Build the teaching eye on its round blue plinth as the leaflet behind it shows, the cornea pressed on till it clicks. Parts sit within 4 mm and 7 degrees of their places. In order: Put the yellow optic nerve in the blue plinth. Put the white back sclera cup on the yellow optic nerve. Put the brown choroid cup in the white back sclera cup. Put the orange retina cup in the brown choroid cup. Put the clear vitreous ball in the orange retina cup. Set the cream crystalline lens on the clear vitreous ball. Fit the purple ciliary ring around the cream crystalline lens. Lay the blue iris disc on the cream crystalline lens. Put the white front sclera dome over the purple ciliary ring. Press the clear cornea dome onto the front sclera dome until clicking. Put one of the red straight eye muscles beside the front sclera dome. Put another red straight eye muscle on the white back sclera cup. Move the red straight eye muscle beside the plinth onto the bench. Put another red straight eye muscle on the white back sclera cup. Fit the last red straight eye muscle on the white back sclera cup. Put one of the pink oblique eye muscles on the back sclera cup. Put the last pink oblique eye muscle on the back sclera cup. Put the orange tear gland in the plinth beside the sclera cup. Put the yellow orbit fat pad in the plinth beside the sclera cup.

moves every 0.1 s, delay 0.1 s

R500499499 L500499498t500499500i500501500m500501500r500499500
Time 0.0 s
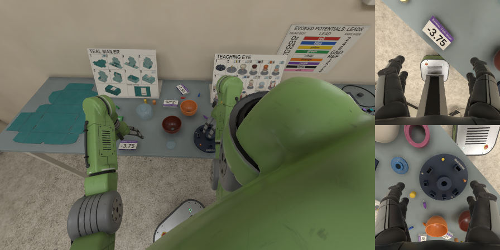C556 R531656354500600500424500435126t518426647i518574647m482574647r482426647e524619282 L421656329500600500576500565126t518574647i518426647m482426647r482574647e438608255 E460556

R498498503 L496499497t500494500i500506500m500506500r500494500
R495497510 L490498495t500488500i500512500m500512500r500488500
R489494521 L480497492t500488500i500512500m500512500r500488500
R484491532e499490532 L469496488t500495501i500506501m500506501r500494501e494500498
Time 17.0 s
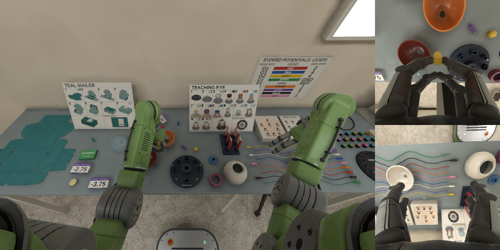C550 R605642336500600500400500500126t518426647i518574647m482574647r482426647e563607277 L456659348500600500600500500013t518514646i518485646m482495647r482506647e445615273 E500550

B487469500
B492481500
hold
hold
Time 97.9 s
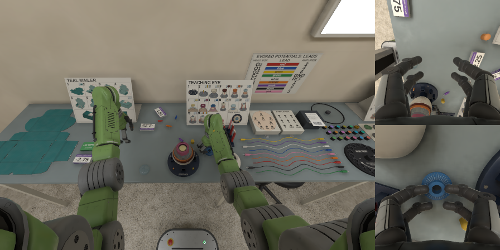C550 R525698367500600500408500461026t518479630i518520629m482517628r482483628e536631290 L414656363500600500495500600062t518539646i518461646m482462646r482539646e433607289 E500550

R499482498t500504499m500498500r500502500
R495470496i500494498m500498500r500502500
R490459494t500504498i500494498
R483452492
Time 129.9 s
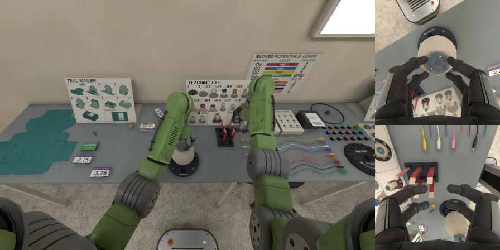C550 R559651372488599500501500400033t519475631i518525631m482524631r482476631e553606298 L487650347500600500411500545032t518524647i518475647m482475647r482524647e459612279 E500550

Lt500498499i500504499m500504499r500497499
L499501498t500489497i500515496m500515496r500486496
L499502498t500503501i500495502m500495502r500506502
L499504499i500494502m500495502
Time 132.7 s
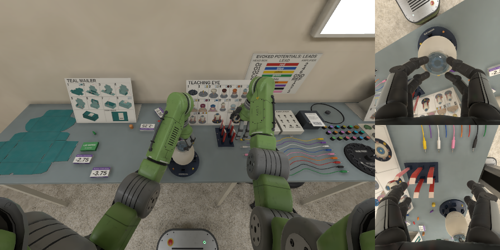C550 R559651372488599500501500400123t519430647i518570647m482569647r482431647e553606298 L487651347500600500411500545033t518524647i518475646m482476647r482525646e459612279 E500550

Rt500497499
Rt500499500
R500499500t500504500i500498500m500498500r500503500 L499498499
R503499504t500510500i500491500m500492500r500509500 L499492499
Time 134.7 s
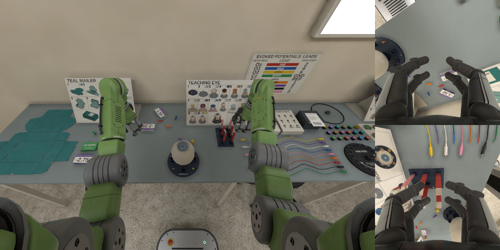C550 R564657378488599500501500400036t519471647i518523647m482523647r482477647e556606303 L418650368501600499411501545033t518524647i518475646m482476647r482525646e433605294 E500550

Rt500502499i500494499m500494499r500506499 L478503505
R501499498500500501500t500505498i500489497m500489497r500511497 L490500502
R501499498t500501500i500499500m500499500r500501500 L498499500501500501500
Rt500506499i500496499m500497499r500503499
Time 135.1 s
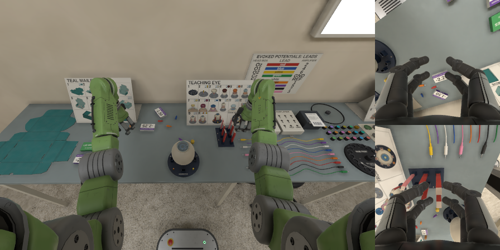C550 R564657378487599500501500400022t519477646i518515645m482515646r482485645e556606303 L412651369500600500411500545033t518524647i518475646m482476647r482525646e431605296 E500550

Rt500508499i500494498m500494498r500506498
Rt500502501i500504501m500504501r500497501
Rt500499501i500505501
Rm500507502r500493502
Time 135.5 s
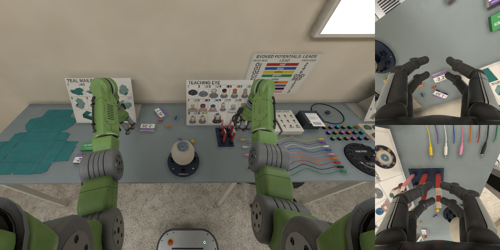C550 R564657378487599500501500400018t519482647i518516646m482516646r482484646e556606303 L412651369500600500411500546033t518524647i518475646m482476647r482525646e431605296 E500550

hold
hold
hold
R502503498
R504508497
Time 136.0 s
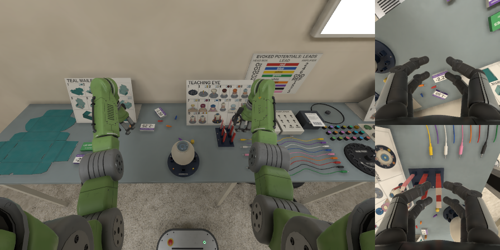C550 R564658378487599500501500400023t519480647i518519646m482519647r482481647e556606303 L412651369500600500411500545033t518524647i518475646m482476647r482525646e431605296 E500550

R504515497500500499500
R503519497e501513502
R502518498e500511501
R501514498e500506501 L501499499
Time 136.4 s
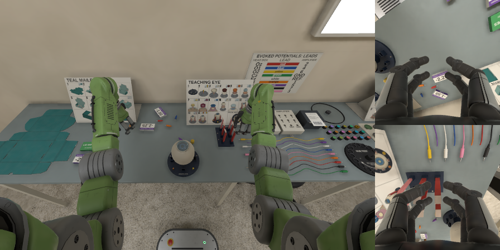C550 R566664378488599500501500400023t519480647i518519646m482519647r482481647e556609302 L412649369500600500411500545033t518524647i518475646m482476647r482525646e431604296 E500550

R500507499e500502502
R500504498500500500500
hold
hold
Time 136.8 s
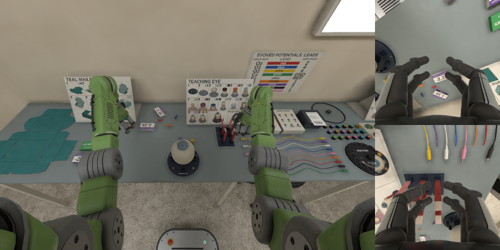C550 R566666378488599500501500400023t519480647i518519646m482519647r482481647e556610302 L413649369500600500411500545033t518524647i518475646m482476647r482525646e431604296 E500550

Rt500503500i500498500m500497500r500503500
Rt500505500i500496500m500495500r500505500
Rt500505500m500495500r500505500
Rt500505500i500496500m500495500r500505500
Rt500505500i500496500m500495500r500505500
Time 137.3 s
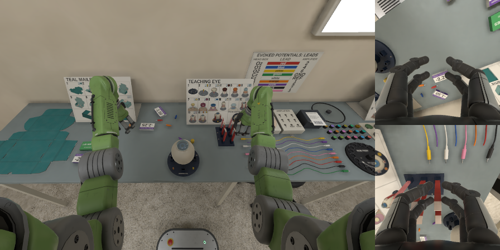C550 R566666378488599500501500400014t519486647i518515646m482515647r482485647e556610302 L413649369500600500411500545033t518524647i518475646m482476647r482525646e431604296 E500550

Rt500505500i500496500m500499500r500501500
Rt500505500i500496500
Rt500505500i500496500m500500499r500500499
Rt500505500i500496500
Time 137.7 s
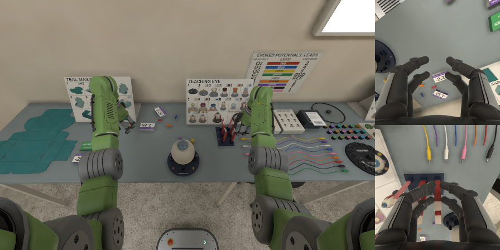C550 R566666378488599500501500400003t519492647i518511646m482515647r482485647e557610302 L413649370500600500411500545033t518524647i518475646m482476647r482525646e431604296 E500550

Rt500504500i500496500
Ri500495500
Ri500495500
Rt500503498i500496498m500495498r500505498
Rt500504498i500496497m500494498r500506498
hold
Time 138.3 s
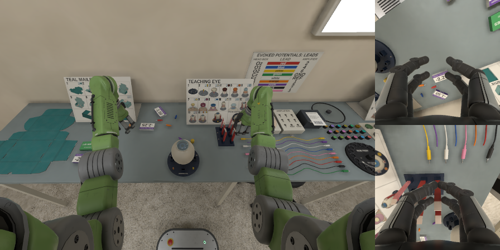C550 R566666378488599500501500400000t519494647i518508647m482515647r482485647e556610302 L413649369500600500411500545033t518524647i518475646m482476647r482525646e431604296 E500550

Rt500504499i500495498
hold
hold
Ri500495498
hold
hold
Rt500503498
Ri500496498
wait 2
R501492498
R500483498
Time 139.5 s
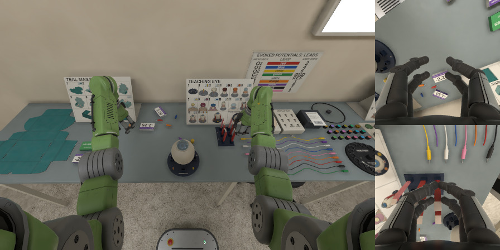C550 R566665377488599500501500400000t519496646i518508646m482514646r482486646e557609302 L413649369500600500411500545033t518524647i518475646m482476647r482525646e431604296 E500550

R499472497
R495464494500499500500
R487463486500492500500
R476467479499484501500t500502498
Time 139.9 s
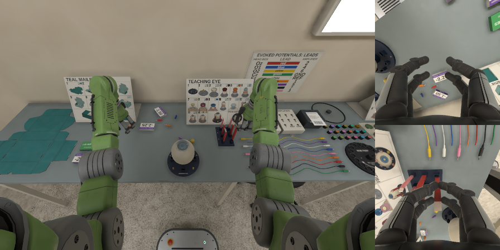C550 R563651375488599500506501400000t519496646i518508646m482514646r482486646e555604300 L413649369500600500411500545033t518524647i518475646m482476647r482525646e431604296 E500550

R465476479499475501500
R456484484499469501500t500502499
R450492492498467501500
R446497499498468501500
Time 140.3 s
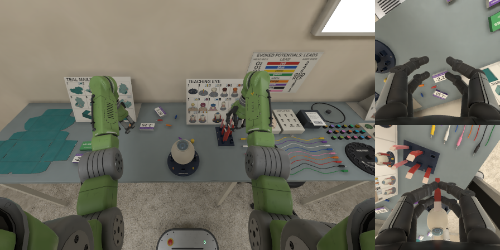C550 R549644369488599495541500409000t519495646i518508646m482514646r482486646e550600297 L413649370500600500411500545033t518524647i518475646m482476647r482525646e431604296 E500550

R445501503499468501500
R446503505499469502500
R447504506499469502500
R447505507500469501500
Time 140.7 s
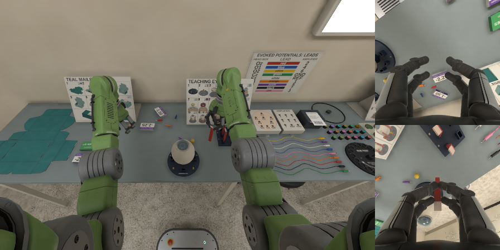C550 R522645371492599487582499443000t519495646i518508646m482514646r482486646e536593302 L413649369500600500411500545033t518524647i518475646m482476647r482525646e431604296 E500550

R447506507500469501500
R448507506500469501500
R450509504500471501500
R455511501500475501500
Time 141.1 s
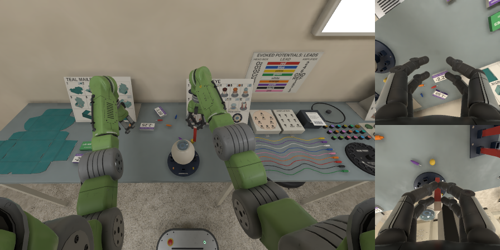C550 R499649374499598483599499486000t519495646i518508646m482514646r482486646e523588310 L413649369500600500411500545033t518524647i518475646m482476647r482525646e431604296 E500550

R466513495501484501500
R478513489501493501500 L501499498
R490511487
R498507488
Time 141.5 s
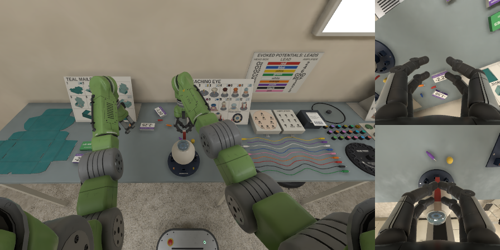C550 R488654370501598482600499501000t519495646i518508646m482514646r482486646e517590309 L413649369500600500411500545033t518524647i518475646m482476647r482525646e432604296 E500550

R501504492
R502502496
hold
hold
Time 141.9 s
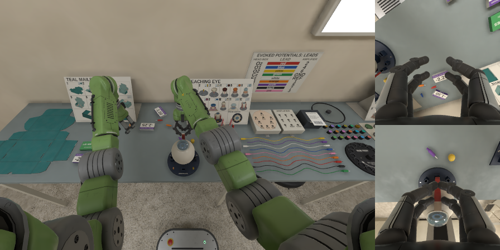C550 R488656369501599483600500501000t519495646i518508646m482514646r482486646e517592308 L413649369500600500411500545033t518524647i518475646m482476647r482525646e431604296 E500550

Ri500497499
R501499498
Re501512501
Re501512501
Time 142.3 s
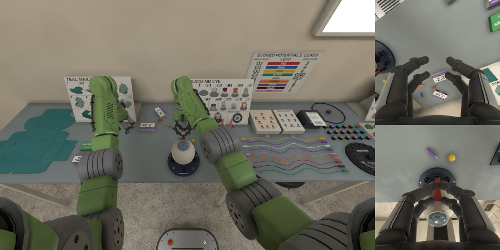C550 R488656369501598483600500501000t519495646i518508646m482514646r482486646e517593308 L413649369500600500411500545033t518524647i518475646m482476647r482525646e431604296 E500550

R501500499
R500503500
R500505500500500501500
R501504499
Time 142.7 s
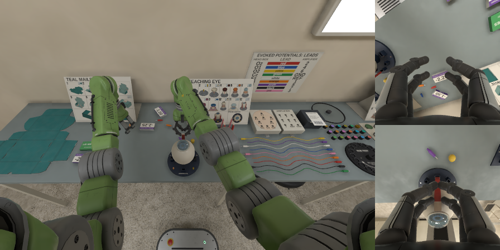C550 R488657369500598482600500501000t519495646i518508646m482514646r482486646e517595308 L413649369500600500411500545033t518524647i518475646m482476647r482525646e431604296 E500550

hold
hold
R501499498
hold
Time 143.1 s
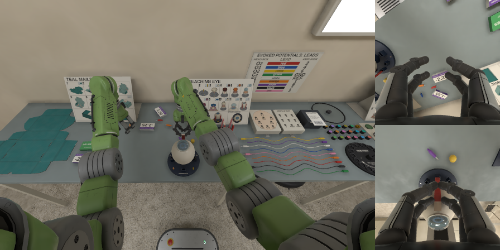C550 R488658369500598483600500501000t519495646i518508646m482514646r482486646e517595308 L413649369500600500411500545033t518524647i518475646m482476647r482525646e431604296 E500550

hold
hold
hold
hold
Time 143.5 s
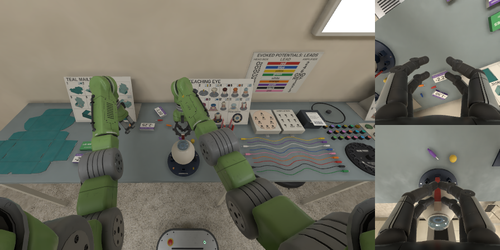C550 R488658369500598483600500501000t519495646i518508646m482514646r482486646e517595308 L413649369500600500411500545033t518524647i518475646m482476647r482525646e431604296 E500550

R503499498
hold
hold
hold
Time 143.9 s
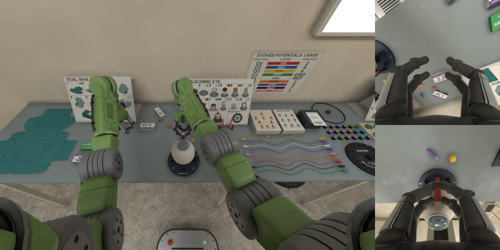C550 R488658369500598483600500501000t519495646i518508646m482514646r482486646e517596308 L413649369500600500411500545033t518524647i518475646m482476647r482525646e431604296 E500550

R502500497
R502501496
R502502497
R502502498
R502504498
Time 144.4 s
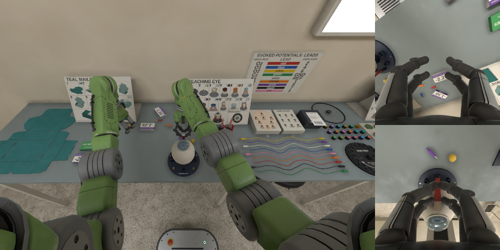C550 R488659369500598483600500501000t519495646i518508646m482514646r482486646e517597307 L413649369500600500411500545033t518524647i518475646m482476647r482525646e431604296 E500550

R501504498
hold
hold
hold
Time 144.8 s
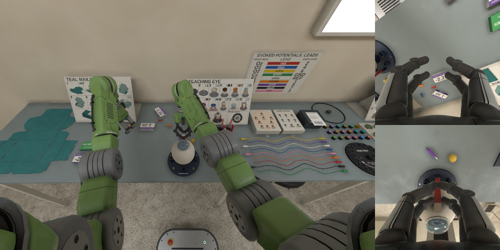C550 R488660369500598483600500501000t519495646i518508646m482514646r482486646e517597307 L413649369500600500411500545033t518524647i518475646m482476647r482525646e431604296 E500550

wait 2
R501503498501500500500
R501507498
R501509497501500500500
R501508497502500500500
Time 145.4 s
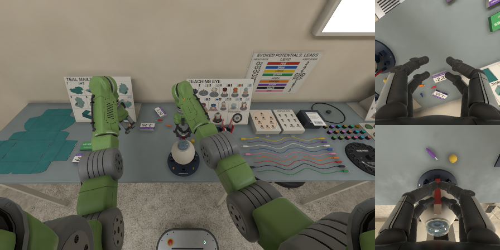C550 R488662369500599483600500501000t519495646i518508646m482514646r482486646e517598307 L413649369500600500411500545033t518524647i518475646m482476647r482525646e431604296 E500550

R501506497
hold
R502501498t500498499i500500499m500498499r500503499
Rt500490500i500507500m500502500r500498500
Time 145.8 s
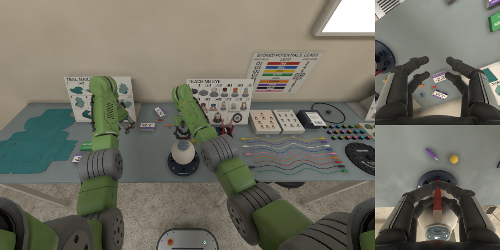C550 R488664368500599485600500501000t519495646i518508646m482514646r482486646e518601306 L413649369500600500411500545033t518524647i518475646m482476647r482525646e431604296 E500550

Rt500485500i500512500m500505500r500495500
R501499499t500487501i500511501m500506500r500494500
hold
Rt500498500m500502500r500498500
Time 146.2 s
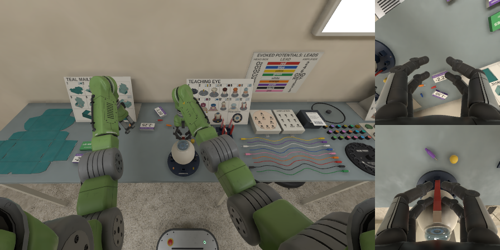C550 R488665368500599485600500501021t519481646i518518646m482518646r482481646e518601305 L413649369500600500411500545033t518524647i518475646m482476647r482525646e431604296 E500550

hold
Rt500501500
hold
hold
R501491499
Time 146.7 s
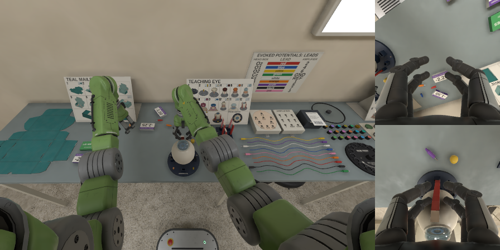C550 R488665368500599485600500501023t519481646i518520647m482520646r482480646e518601305 L413649369500600500411500545033t518524647i518475646m482476647r482525646e431604296 E500550

R502482499
R505474499500501500500
R510471500500503500500
R520474502500512500500
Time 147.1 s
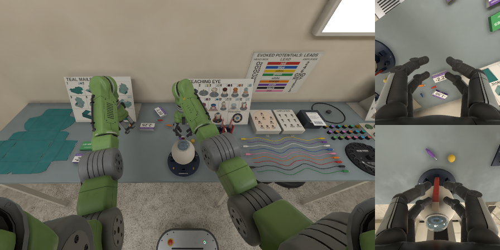C550 R489656368500599485600500500023t519481646i518520647m482520646r482480646e518598305 L413649369500600500411500545033t518524647i518475646m482476647r482525646e431604296 E500550

R531481504500522500500
R540488505500529499500
R546492505500533499500
R549495505500535500500
